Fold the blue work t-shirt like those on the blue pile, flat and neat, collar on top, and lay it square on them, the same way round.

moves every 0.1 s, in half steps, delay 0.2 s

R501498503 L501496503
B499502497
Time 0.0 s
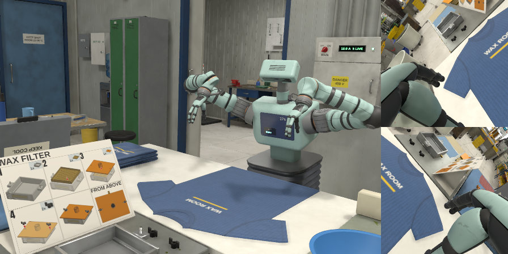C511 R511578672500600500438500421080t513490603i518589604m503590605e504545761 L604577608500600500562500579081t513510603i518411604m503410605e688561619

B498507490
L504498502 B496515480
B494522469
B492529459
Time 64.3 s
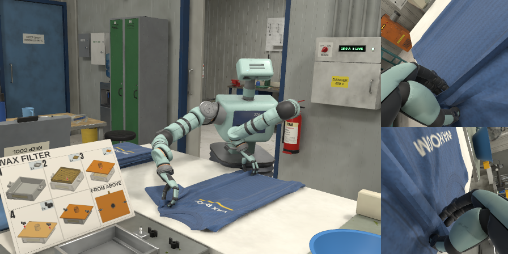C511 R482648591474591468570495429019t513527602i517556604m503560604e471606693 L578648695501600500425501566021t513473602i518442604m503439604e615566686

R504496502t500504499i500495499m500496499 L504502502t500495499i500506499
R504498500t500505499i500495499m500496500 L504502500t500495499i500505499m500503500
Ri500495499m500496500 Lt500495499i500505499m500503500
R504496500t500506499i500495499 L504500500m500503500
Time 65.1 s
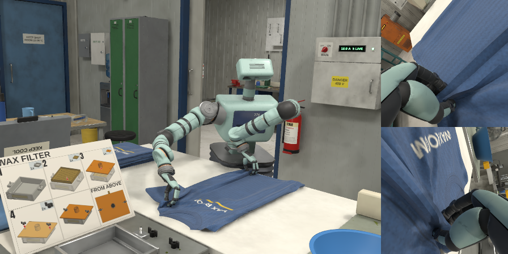C511 R483648590474591468570495429004t514533602i518550604m503550604e472606691 L579648694501600500425501566003t514465601i518450603m503448603e616566686

Rt501510497i500492498 L504502500i500506499m500503500
R504498500 L504502500t500493498
R504498500i500492497m501497499 L505502498
R503498497t501511496i499491497m501496499 L505502498t500492497i499506498m500502500
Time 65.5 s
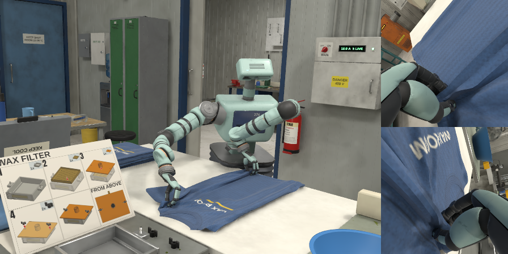C511 R484648589474591468570495429004t513533603i518549605m503549604e473606691 L579648694501600500425501566002t514465602i518452604m503450603e617565686

R503498499 Lt500491497m500503500
Rm500496499 Li499507498
Li500507498
Rt501512496 Lt501490497m501503499
Lt501490496i500508497
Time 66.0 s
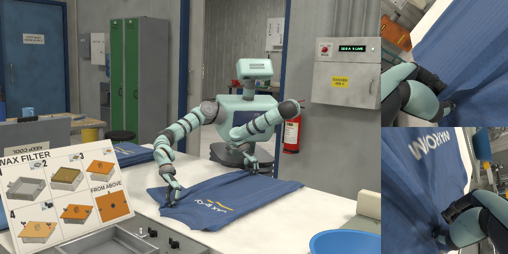C511 R484648589474591468570495429003t513533603i517549605m504548604e473606690 L579648693501600499425501566001t514465602i517452604m503451604e617565685

Rm500496499
Ri500490496
hold
Rt501513495
R502498501 L504502502
R504494500 L504498500
R508488497498500499500 L507492499498498499500
R509482495496500498500 L511484496
R511476496495500497500m500495498 L511478496
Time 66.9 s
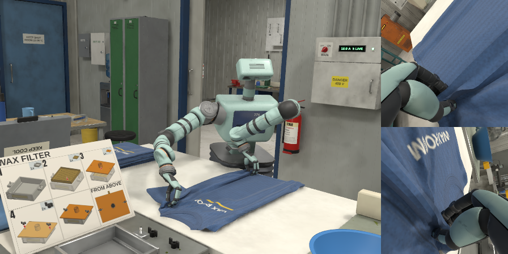C511 R485647588474591467570494429003t513533603i518549605m504548605e473606690 L580648693501600499425502566001t514465603i518452604m504451604e618565685

R512470492493500497500 L513474495498500499500
R516468490493500497500 L517472492
R518466489493500497500 L518468489498500499500
R522464486490500498500 L519464487499500497500
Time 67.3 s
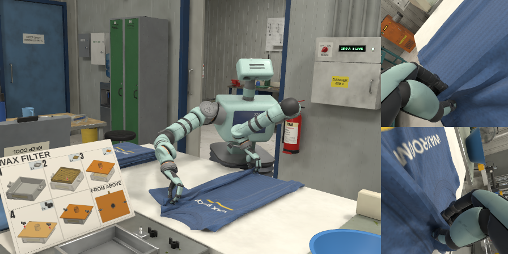C511 R487643586476590464570490429003t513533603i518549605m503548605e473605690 L582643691502600498425503566001t514465603i518452604m504451604e620561685

R524462482488500497500 L524462487499500497500e529476500
R526460481488502497500 L525462483496500498500
R528460482488502497500 L527462479
R528460482486502496500 L529462480499500497500
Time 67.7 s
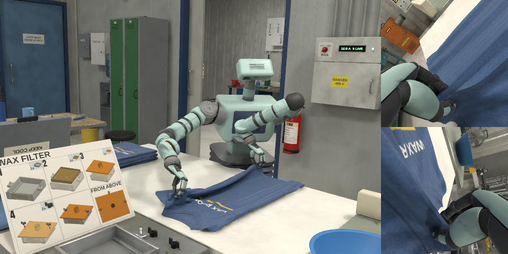C511 R492634581478588457569482430003t513533603i518549605m503548605e475604687 L587635687503600497425504566001t514465602i518452604m504451604e627554686

R529460480486502496500 L529462480499500497500
R530462478488500497500 L527462479497500497500
R530462478488500497500 L527464479
R530462478486502498500 L530464478
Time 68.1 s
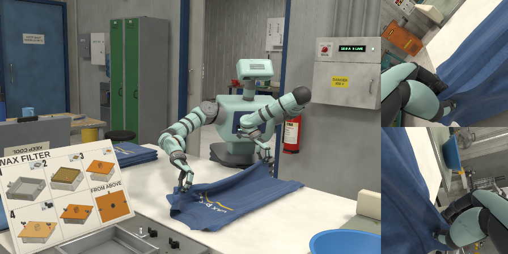C511 R498627576480584450568475431003t513533603i518549605m503548605e477604685 L593628683504600496425506566001t514465602i518452604m504451604e633548687

R530464478486502498500 L530464478498498499500
R530462478486502496500 L530464478497498497500
R530462478486502496500 L530466478497500497500
R529462480486502496500 L530466478
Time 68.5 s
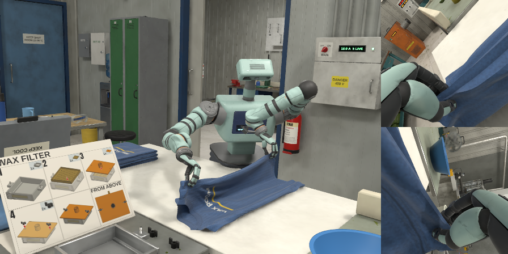C511 R505619570482579441566465433003t513533603i518549605m503548605e482603681 L600620677506600495425508565001t514465602i518452604m504451604e642539690

R531464481486502496500 L530464478497500497500
R532464479486504496500 L530464478
R532464479487504494500 L530464478497500497500
R532464479485504493500 L530466478495500496500
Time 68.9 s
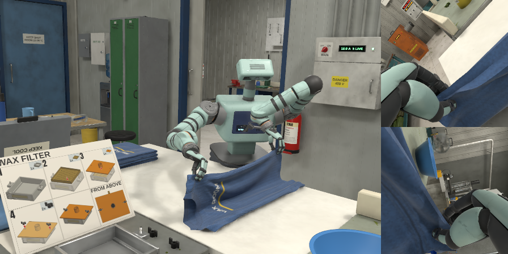C511 R511611564483573434563457436003t513533603i518549605m503548605e487602677 L606612671508599493425510565001t514465602i518452604m504451604e648534694

R530464478485504495500 L530466478
R529464480486504496500 L529466480497500497500
R530466483486502496500 L527468479497500497500
R527470484488502497500 L524472482497500497500
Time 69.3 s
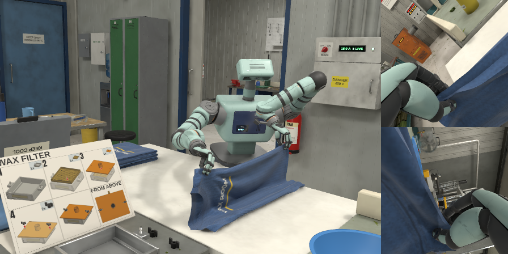C511 R518604558484567428559448439003t513533603i518549605m503548605e494601674 L612605666510599491425514565001t514465602i518452604m504451604e654529698

R522472486490502498500 L523474484496500498500e521496507
R520474489491502496500 L521478488496500498500
R518478490491502496500 L518480490
R514484493494502499500 L515484491499500497500
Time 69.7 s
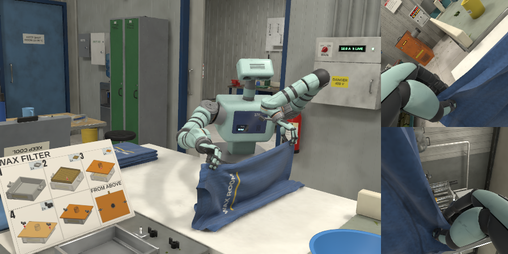C511 R522599555485562423558442442002t513533603i518549605m503548605e498599672 L617600662512599489426516565001t514465602i518452604m504451604e657527701

R512484497496502500500 L510486493
R509488500496502498500 L506490496498500499500
L504494500
R503496503
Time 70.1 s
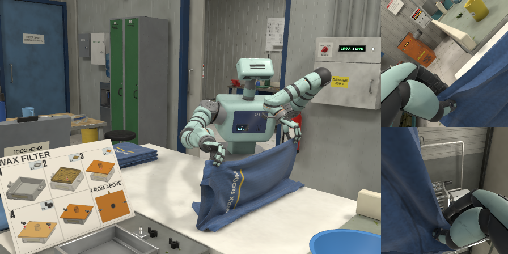C511 R525596552484559421556439443002t513533603i518549605m503548605e502598670 L619598660513598489426517565001t514465602i518452604m504451604e659526702

hold
hold
hold
hold
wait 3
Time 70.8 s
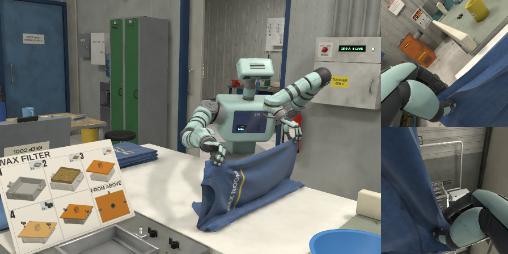C511 R525596552484559421555439444002t513533603i518549605m503548605e503598670 L619598659513598488426518565001t514465602i518452604m504451604e659526703

hold
Le507510494
Le517526486
Le523540478
R503494503 Le521540479
R499492506 L500496504
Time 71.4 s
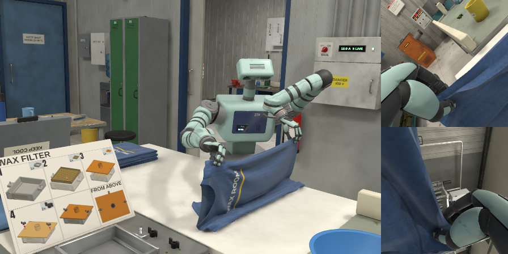C511 R525596552484559421555439444002t513533603i518549605m503548605e502598670 L619598659513598488426518565001t514465602i518452604m504451604e661528701

R495492511 L496496509
R493490515502498501500 L491492511
R491490516 L488494512
R488488516502500501500 L487496514
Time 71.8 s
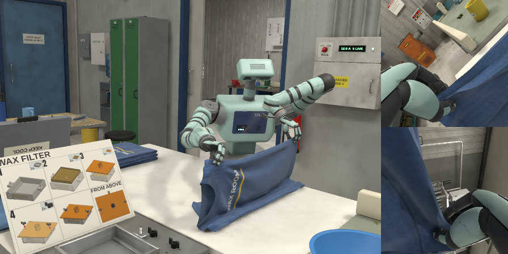C511 R524595553485559421556439443002t513533603i518549605m503548605e501598670 L618597660513598488426518565001t514465602i518452604m504451604e662532699

R487492518504500502500 L486496516502502501500
R487494518504498502500 L484496515
R485496519504498502500 L484500517
R482502520504498502500 L483504518
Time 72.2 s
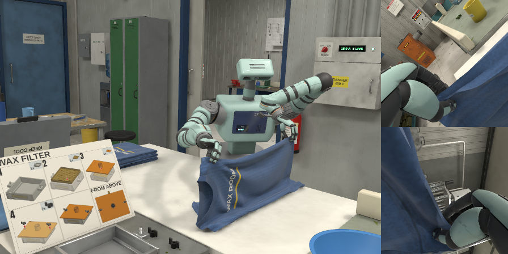C511 R521594556485561422557441443002t513533603i518549605m503548605e496599672 L615597663513599489426517565001t514465602i518452604m504451604e660532698

R482506520504498500500 L483510518
R482514520506498501500 L483516518
R482520520506498501500 L483522518
R485524519506498501500 L485526517
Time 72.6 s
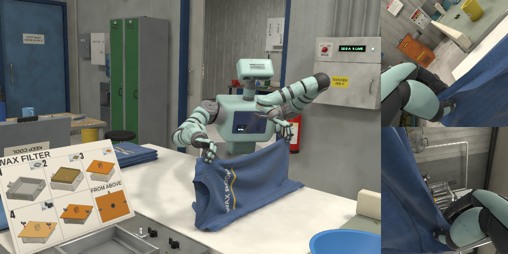C511 R517596560485563424558443441002t513533603i518549605m503548605e492600674 L611599666513598489426517565001t514465602i518452604m504451604e657532697

R483528518505498503500 L485528517
R485530519505498503500 L485530519
R485530519506498501500 L485530519
R483528518504498500500 L485528519
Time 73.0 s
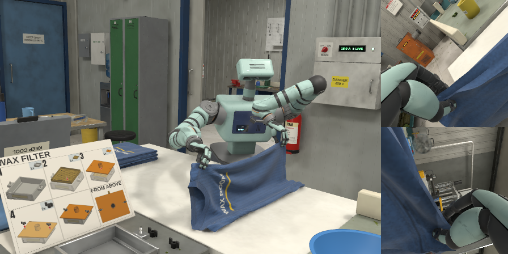C511 R513603563486567427559447440003t513533603i518549605m503548605e488602677 L607605669513598489426517565001t514465602i518452604m504451604e652535694

R483528518504498500500 L485528519
R485526519506498501500 L485526519
R485522519506496501500 L485524517
R485522519506496501500 L484522517
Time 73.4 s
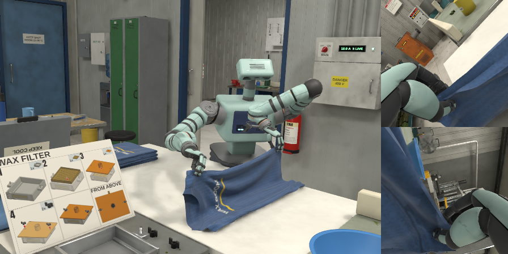C511 R509610567487570429560449438003t513533603i518549605m503548605e483604681 L603613673513598489426517565001t514465602i518452604m504451604e646539691

R485522519506498501500 L483522518e475530486
R483522518506498501500 L485524519e481534485
R483522518506498501500 L485524519
R482524520506498501500 L483522518
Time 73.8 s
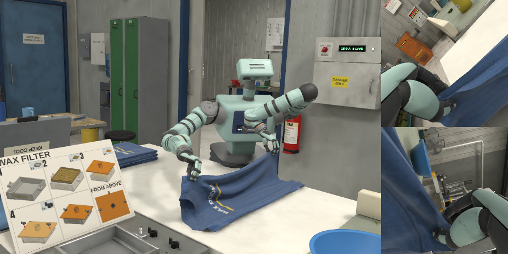C511 R505616570488573433562452437003t513533603i518549605m503548605e480605684 L599618677513598489426517565001t514465602i518452604m504451604e641544688

R482522520506498501500 L483522518
R483522518506498501500 L483522518
R485522519506498501500 L485522519
R483522518506498501500 L485524517
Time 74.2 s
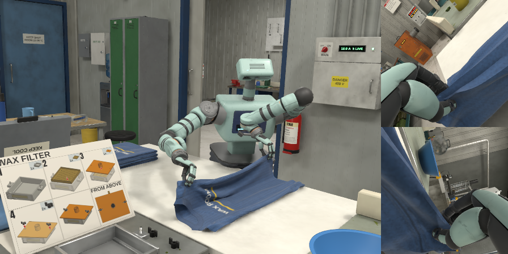C511 R500623574489576436563456436003t513533603i518549605m503548605e476606688 L595625681513598489426517565001t514465602i518452604m504451604e633550686

R483520518504498500500 L483524518
R482520520504498500500 L483522518
R482520520506498501500 L483520518
R482520520506498501500 L483522518
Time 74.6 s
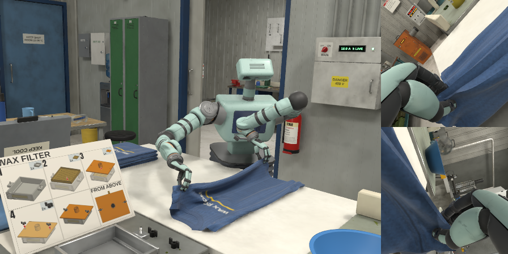C511 R496628578489578439564458435003t513533603i518549605m503548605e474607690 L591630684513598489426517565001t514465602i518452604m504451604e629554685

R482520520507498499500 L482522520
R482520520507498499500 L482522520
R482520520506498501500 L485522519
R483520518506498501500 L485520517
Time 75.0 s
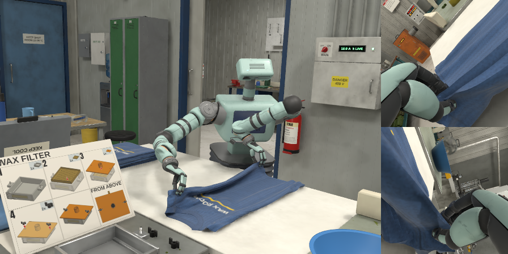C511 R491634582491582443565462434003t513533603i518549605m503548605e471608693 L587635688513598489426517565001t514465602i518452604m504451604e622559685

R483520518 L484520517e482528501
R485516517504500500500 L485518517
R488516516505500498500 L488516516
R490514513 L490514513
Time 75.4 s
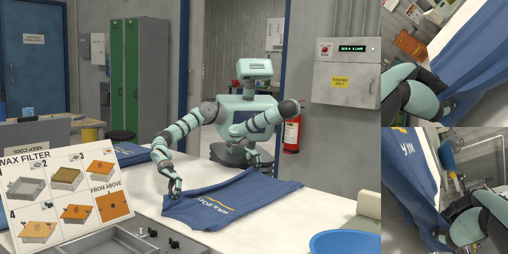C511 R487639585491584446566464434003t513533603i518549605m503548605e470609696 L583641691513598489426517565001t514465602i518452604m504451604e617564686

R491510511503498499500 L491512511e491524500
R492508512 L493510510e496526498
R493508510 L494508508e496522500
R495504506502500501500 L495506506e498516499
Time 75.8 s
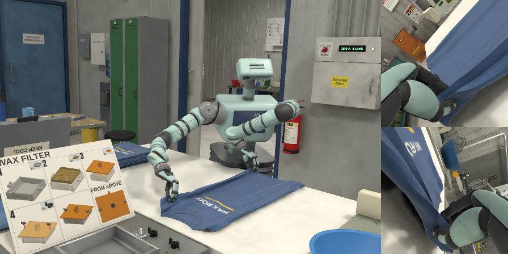C511 R485643588493585448566465433003t513533603i518549605m503548605e469610697 L580644693513598489426517565001t514465602i518452604m504451604e614569686

R497502507 L497504507e497514501
hold
hold
hold
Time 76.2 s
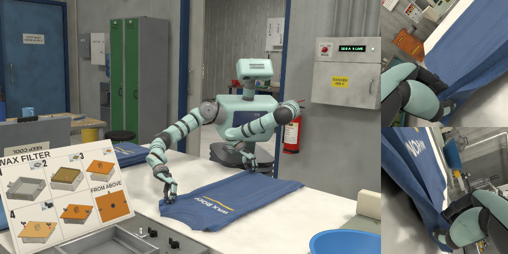C511 R483645589493586449566466433003t513533603i518549605m503548605e469611698 L579646695513599489426517565001t514465602i518452604m504451604e613573686

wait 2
R500494504i499490497 L501496503
R497492505t501507497i500494498m500498498 Lt500495499i500505499m500501500
R497492507t500497500i500501499m500504499 L501494503t499505501i500498500m500496501e495490502
Rt500494501i500502500m500504500 Lt499509502i500496501e495486502
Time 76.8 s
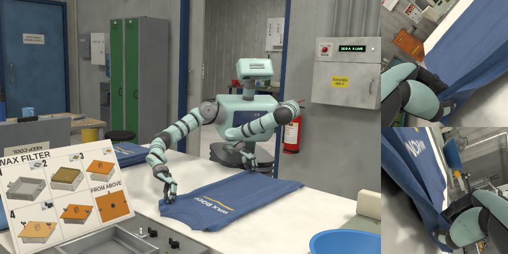C511 R483645589493586449566466433003t513533603i517549605m503548605e469611699 L579646695513599489426517565001t514465602i518452604m504451604e613573686

R497494505t499488501i500509500m500509501 L500494504t499514502i500491501m499492501
R497492507t499492501i500506501m500504501 Lt499507501i500496501m499498500
R498494508t500491500i500508500m500507500 L501496503t500508500i500493500m500494500
R499494506t500498500i500502500m500502500 L501496503t500501500i500499500m500499500
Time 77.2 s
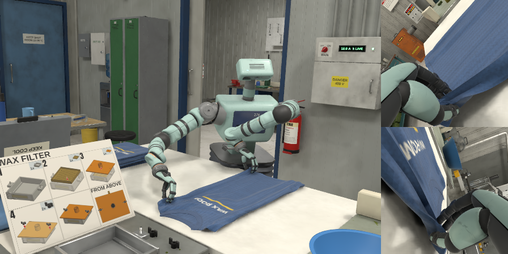C511 R482644590493586449566466433019t512523604i518556605m503555605e467611700 L579645695513599489426517566019t513476605i518445606m503445605e612570687

R497492505t500494500i500506500m500507500 L499494502t500506500i500494500m500494500
R497492505t500498500i500502500m500503500 Lt500502500i500499500m500498500
R497492505t500493500i500506500m500507500 L501496503t500507500i500494500m500493500
R497492507t500498500i500502500m500502500 L500494504t500501500i500499500m500499500
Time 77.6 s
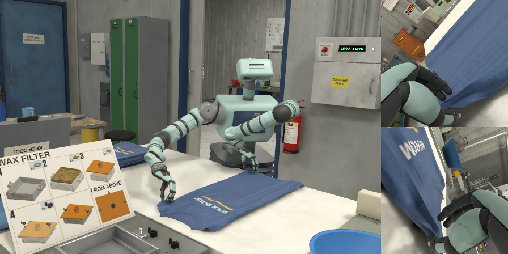C511 R481644591493586449566466433030t512518604i518561605m503561605e467611700 L578645695513599489426517565028t513481605i518440606m503440605e611570687

R498494508t500493500i500506500m500506500 Lt500506500i500494500m500494500
R498492508 L501494503t500506500i500494500m500494500e497492503
R498486508502500501500 L502486501e502484501
R498478508504502502500 L505476498501500503500e506476501
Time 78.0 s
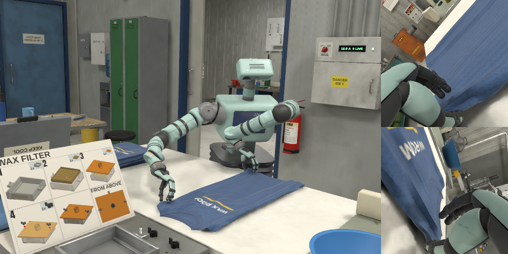C511 R480643592493586449566466433040t512513604i518566605m503566605e466610701 L578644695513599489426517565036t513485605i518436606m503436605e611570687

R499468513505504503500 L508468497503500503500e517466497
R499458517507504503500 L510458493503500503500e521456498
R502450521509504504500 L514448489504500506500e528446502
R505442522510506502500 L516440485504500506500e539444501
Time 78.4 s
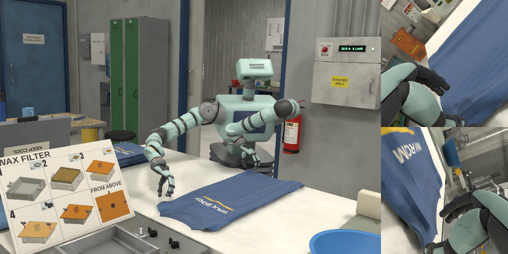C511 R479639594490587452565469431045t512510604i518568605m503568605e464607702 L579639694511599490426515566044t512489605i518432606m503432605e613564687

R511442525511510501500 L519440482505506504500e547454499
R516444523512512499500 L521444479504512502500
R520444523512512497500 L524446476504516502500
R522446523511512496500t500499500i500501500m500501500 L525448474502518501500t500501500i500499500m500499500
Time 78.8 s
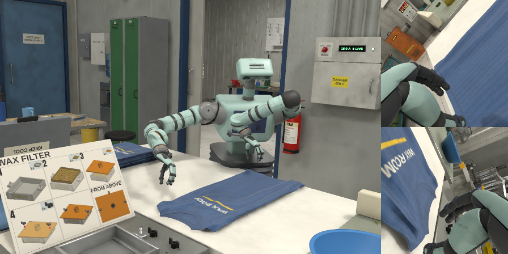C511 R480627598486591460561476425045t512510604i518568605m503568605e459597704 L582627690507600493428510569045t512489605i518432606m503432605e621553687

R524448524511512496500 L525448470502518501500
R527448528511512494500t500498500i500502500m500502500 L527448466502518501500t500502500i500498500m500499500
R530448529511512494500 L529450465502518501500m500499500
R535450529511512494500i500502500m500502500 L531452461502518501500t500502500i500498500m500498500
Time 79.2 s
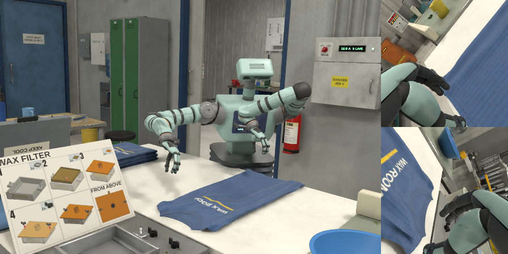C511 R485616603485594469553481417046t512510604i518568605m503569605e457587705 L588615684505600494438507578046t512490605i518432606m503431605e633543689

R539454529511512494500 L533454458502518501500
R541454530511512496500t501498500i500502500m500502500 L533454456502518501500t500502500i500498500m500498500
R545454532511512496500 L537456453503518503500e569496518
R549456533511514496500t500498500i500502500m500502500 L539458450503518503500t500502500i500498500m500498500e571504517
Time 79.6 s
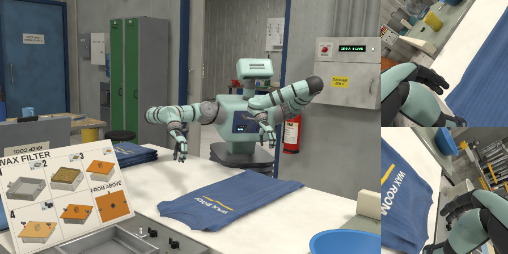C511 R493607610487597478544486411049t512508604i518570605m503571605e456579705 L594605674503600496449505586050t512492605i518430606m503429605e648536693

R553458533511514494500 L540462446502518501500
R556460532511512494500t500498500i500502500m500502500 L541464444502518501500t500502500i500498500m500498500
R558464531511512496500 L541468444501518503500
R559468529509512495500t500498500i500502500m500502500 L540472446501516503500t500503500i500498500m500498500
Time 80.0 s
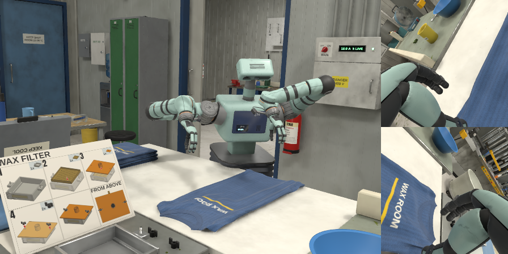C511 R504598617488599488534492406053t513507604i518572605m503573605e458574702 L602597662502600498462502592053t512493605i518428606m503427605e663535697

R554472527509510495500t500498500 L536476451500514500500
R546478524508508497500t500498500i500502500m501502500 L530482459500512500500i500498500m500498500
R536484517505506498500 L523488469499508502500
R527488513503504497500m500501500 L516490479499506502500
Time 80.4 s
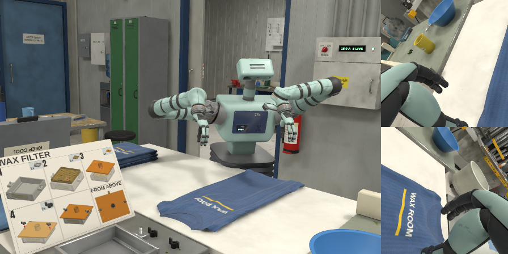C511 R516592623490599495526498403057t513504604i518574605m503575605e462571697 L610592651501600500473500596058t512496605i518426606m503425605e673537701

R516492509t500499500 L509494491
L504496500
hold
hold
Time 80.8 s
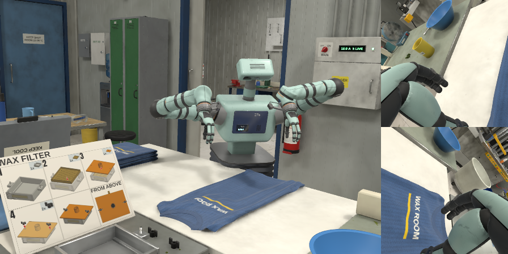C511 R520590625492600498524500403059t513503604i518575605m503576605e464570694 L613591646500600500477500597059t512496605i518425606m503424605e676538702

hold
hold
R502498501
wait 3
B500501498
B502506491
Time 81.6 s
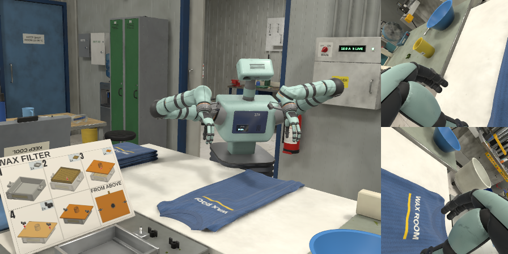C511 R520591624492600498524500403060t513503604i518575605m503576605e464570693 L613591646500600500477500597059t512496605i518425606m503424605e676538702

B504513481
B506519470
B508525461
B510531452
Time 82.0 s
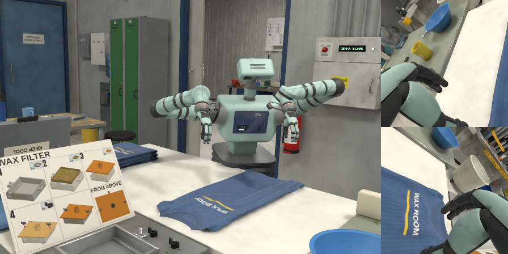C511 R518591627492600498520500402060t513503604i518575605m503576605e465570696 L611590644500600500481500598059t512496605i518425606m503424605e677538699

B511535444
B513539437
B515543432
R502498501 B516546427
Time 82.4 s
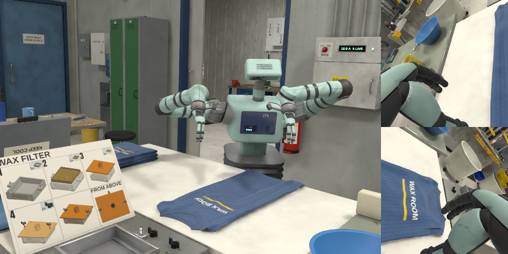C511 R511590635491600499504500400060t513503604i518575605m503576605e469570711 L606591638500600500496500600059t512496605i518425606m503424605e679538683

B517548424
B518550422
B518550421
B518549422
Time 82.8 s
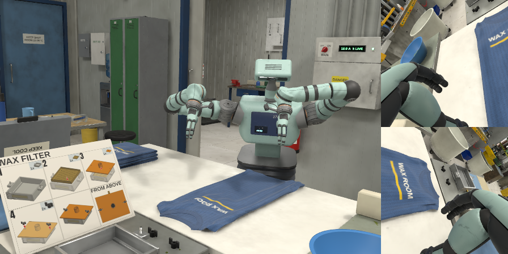C511 R503591648492600501482500402060t513503604i518575605m503576605e478570732 L597591630500600500519500598059t512496605i518425606m503424605e677538658

B517547425
B516545428
B514542433
B513539439
